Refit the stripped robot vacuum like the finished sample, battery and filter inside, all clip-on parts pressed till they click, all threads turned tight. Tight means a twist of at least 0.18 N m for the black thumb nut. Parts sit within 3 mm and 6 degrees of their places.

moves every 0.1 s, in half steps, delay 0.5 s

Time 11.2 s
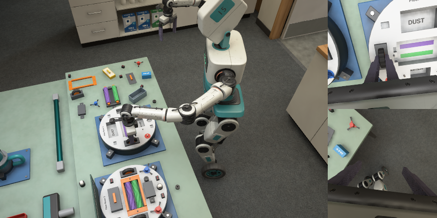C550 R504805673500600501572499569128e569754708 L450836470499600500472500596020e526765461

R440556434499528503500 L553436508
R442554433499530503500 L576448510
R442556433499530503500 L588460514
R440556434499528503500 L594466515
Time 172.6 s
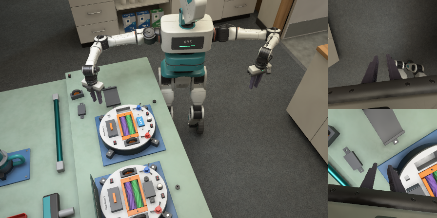C550 R388831545500600500587500451033e398769621 L638812551500600500406500465025e671762616

R421508566500534500500e501496523
R421508566501534502500e502498518
R426512563501530502500
R437518553501526502500
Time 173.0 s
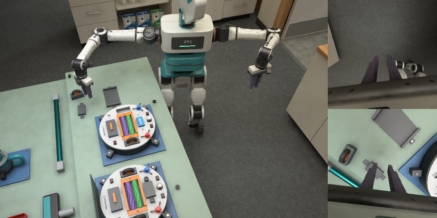C550 R370832560500600500571500429033e398764631 L638812551500600500406500465025e671762616

R460524534501518502500
R483528514
R495518503
R500506500500500500500
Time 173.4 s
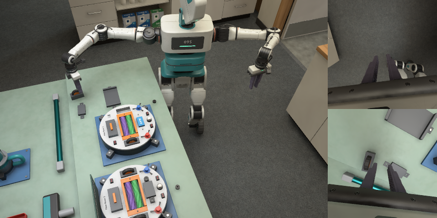C550 R353834575500600500550500413033e398764634 L638812551500600500406500465025e671762616

hold
hold
hold
hold
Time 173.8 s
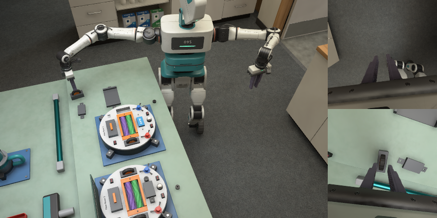C550 R345839581500600500540500409033e398764633 L638812551500600500406500465025e671762616

R500520500
R501540502
R503544501
R502538499
R500530500
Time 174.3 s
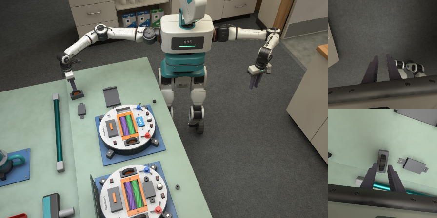C550 R345840581500600500540500409033e398764633 L638812551500600500406500465025e671762616

R498522501
hold
R500502500
R500500500498500501467
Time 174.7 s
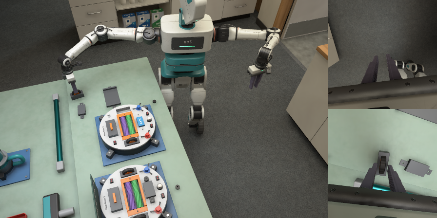C550 R345846581500600500540500409033e398765633 L638812551500600500406500465025e671762616

R500500500
hold
hold
hold
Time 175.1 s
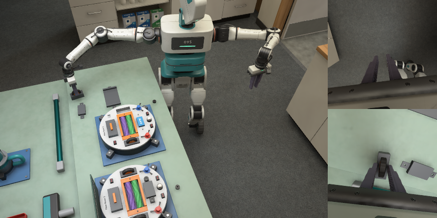C550 R345851581500600500540500409033e398766631 L638812551500600500406500465025e671762616

hold
R500496500
R500482500
R500464500
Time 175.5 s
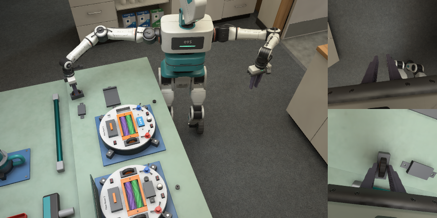C550 R345851581500600500540500409025e398765632 L638812551500600500406500465025e671762616

R501448502
R502438499
R500448500
R498466501
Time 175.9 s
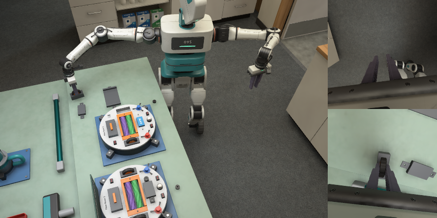C550 R345850581500600500540500409017e398765632 L638812551500600500406500465025e671762616

R500484500
hold
hold
hold
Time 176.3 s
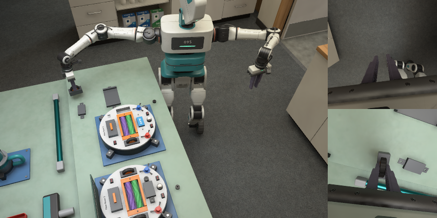C550 R345839581500600499540500409017e398763634 L638812551500600500406500465025e671762616

R526494485502502499500
R556490468
R574486456500502500500e502500518
R585484451500504500500
R590482448500504500500
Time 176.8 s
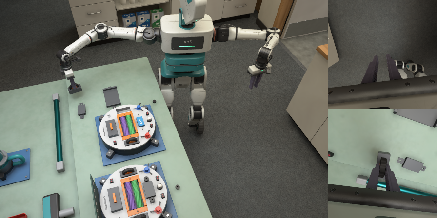C550 R345836581500600500540500409017e398763635 L638812551500600500406500465025e671762616

R592484447499504498500
R592482447499504498500
R590482448501504497500
R590482448501504497500
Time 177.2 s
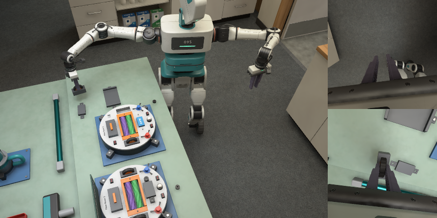C550 R358834574499600500539500408017e398762637 L638812551500600500406500465025e671762616

R590484448499504498500
R590484448500504500500
R590482448500504500500
R592484447499504498500
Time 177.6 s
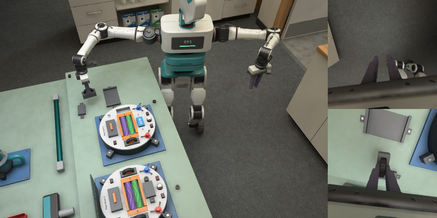C550 R378830562499600500536500407017e398763634 L638812551500600500406500465025e671762616

R592484447499504498500
R590486448500504500500
R590490448500504500500
R585496451502504499500
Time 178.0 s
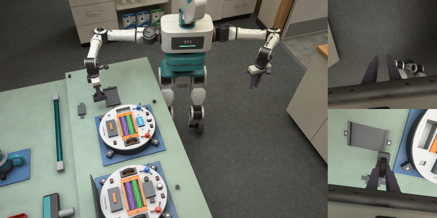C550 R396827552499600500533500406017e398766627 L638812551500600500406500465025e671762616

R574504456500504500500
R548516471499502498500e515506464
R519524490
R504516499
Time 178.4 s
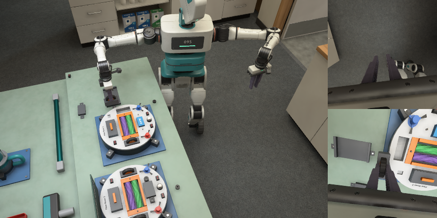C550 R419823539499600500530500405017e401774607 L638812551500600500406500465025e671762616

R500506500
hold
hold
R498504501
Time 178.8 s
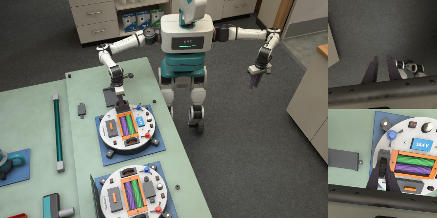C550 R433826531500600501528501404017e405776598 L638812551500600500406500465025e671762616

R498510501
R498514501
R498516501
R500512500
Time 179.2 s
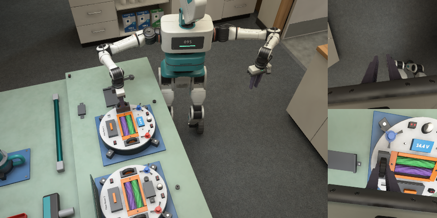C550 R433827531500600500528500404017e405776598 L638812551500600500406500465025e671762616

R500506500
R500508500
R500512500
R500508500
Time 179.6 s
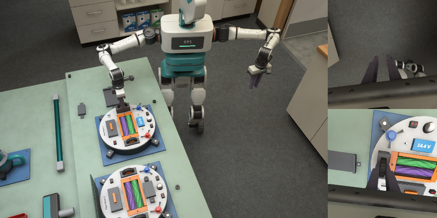C550 R433830531500600500528500404017e405777599 L638812551500600500406500465025e671762616

hold
hold
R499508498
R499516498
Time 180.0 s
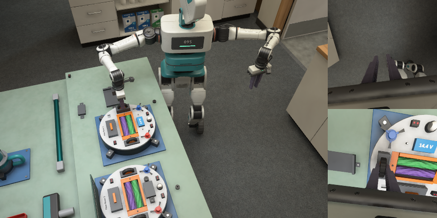C550 R433832531500600500528500404017e404777599 L638812551500600500406500465025e671762616

R499522498
R499526498
R499528498
R497536499
R497542499
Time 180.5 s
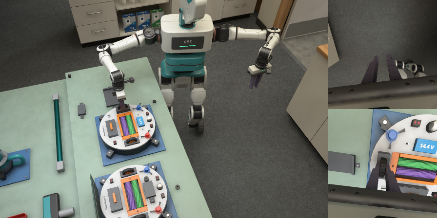C550 R433833531500600500528500404017e405778599 L638812552500600500406500465025e671762616

R499540498
hold
R497532499
R497518499
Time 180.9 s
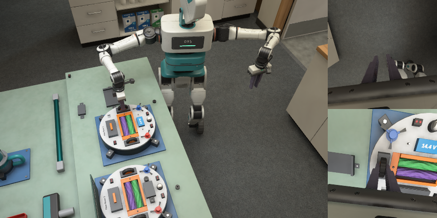C550 R433835531500600500528500404017e404778600 L638812552500600500406500465025e671762616

R499506498
R499504498
R499502498
hold
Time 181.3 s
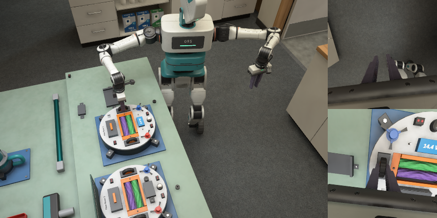C550 R433837531500600500528500404017e404778600 L638812552500600500406500465025e671762616

hold
R499502498500500500510
R499500498500500500508
hold
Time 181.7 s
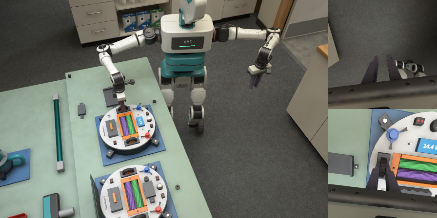C550 R433837531500600500528500404017e404778600 L638812551500600500406500465025e671762616

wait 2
R500494500
R500468500
R495444503501498502500
R473442525501490502500
R450456547500482500505
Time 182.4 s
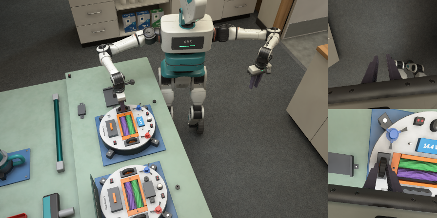C550 R433837531500600500528500404025e404778600 L638812551500600500406500465025e671762616

R432478564500478500500
R425500571502474499500
R423512572502472499500
R420518571500472500500
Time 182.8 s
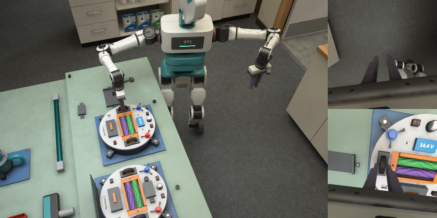C550 R432829532500600500529500404025e403776601 L638812551500600500406500465025e671762616

R421518573500472500500
R423518572500472500500e503470582
R423518572500474500500e508472571
R420518571500474500500
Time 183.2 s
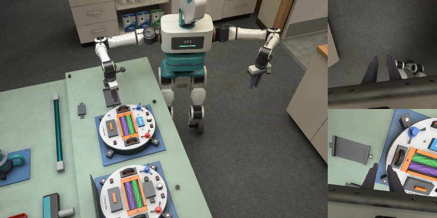C550 R418825544500600500544500410030e399771615 L638812551500600500406500465025e671762616

R421518573501472502500
R422518570501472502500
R422516570500472500500
R421516573500472500500
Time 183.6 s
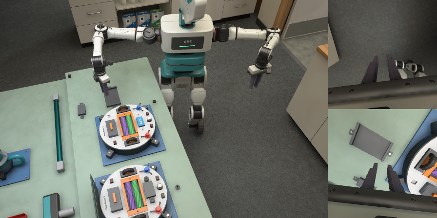C550 R399829562500600500564500423030e399761639 L638812551500600500406500465025e671762616

R421518573501472502500e510500529
R422518570501472502500
R422518570500472500500
R421518573500472500500
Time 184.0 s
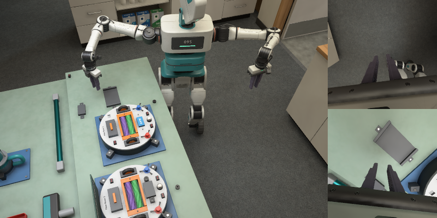C550 R381833578500600500578500438030e402756651 L638812551500600500406500465025e671762616

R421516573501472502500
R422516570501472502500
R422518570501472502500
R422518570501472502500
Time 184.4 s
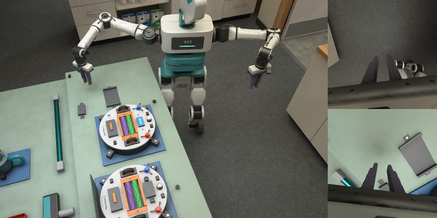C550 R363837594500600500590500456030e404756656 L638812551500600500406500465025e671762616

R423518569501472502500
R425518568501474502500
R427520564501476509500
R433524558500476519500
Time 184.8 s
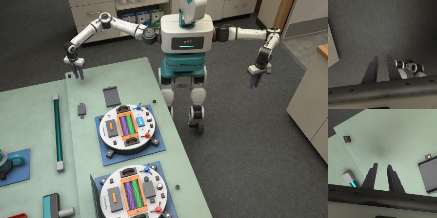C550 R346841610501600500597499475030e403758655 L638812551500600500406500465025e671762616

R454528540501484516500
R479530519501494509500
R492522503
hold
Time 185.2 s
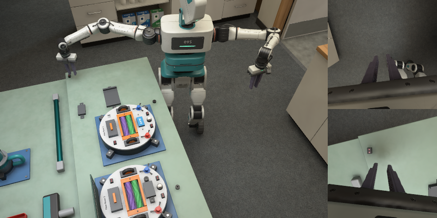C550 R329845625500600500600500495030e400765646 L638812551500600500406500465025e671762616

hold
R498518501500498500500
R498534501
R499532498
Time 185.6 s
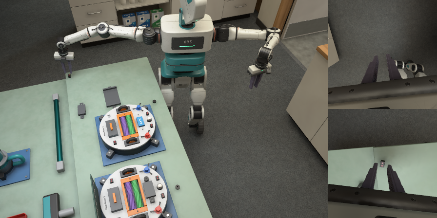C550 R321851632491600499599509505030e399768645 L638812551500600500406500465025e671762616

R500522500
R499510498
hold
hold
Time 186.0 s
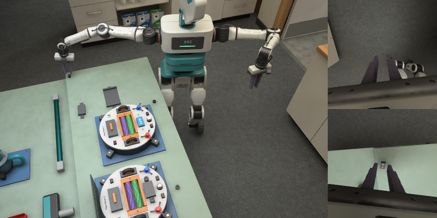C550 R320854633491600499599509506030e399771644 L638812551500600500406500465025e671762616

R501500502500500500470
hold
hold
hold
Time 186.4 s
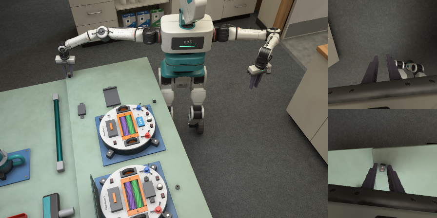C550 R320858633491600499599510506030e399773642 L638812551500600500406500465025e671762616

hold
hold
R500498500
R500484500
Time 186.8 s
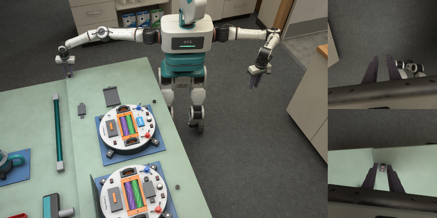C550 R320858633491600499599509506030e399773642 L638812551500600500406500465025e671762616

R500466500
R500448500e503480519
R500440500
R500450500
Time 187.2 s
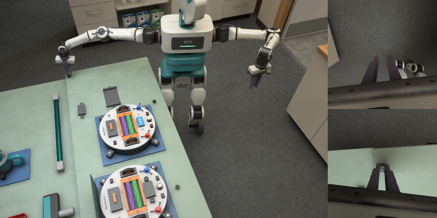C550 R320858633491600499599509506015e399773642 L638812551500600500406500465025e671762616

R500468500
R500486500
R500496500
hold
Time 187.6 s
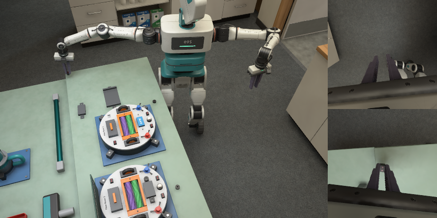C550 R320848632490600499599510506015e400768646 L638812551500600500406500465025e671762616

hold
R523498477502498492500
R545496452501498483500
R555494435502498484500
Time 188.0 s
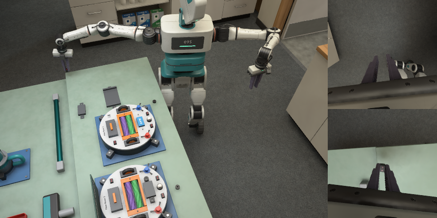C550 R320843633491600499599509506015e400766647 L638812551500600500406500465025e671762616

R562492423500496493500
R566490421499494498500
R564488420499496498500
R563490418499496498500e503494508
R564492420499496498500e502498503
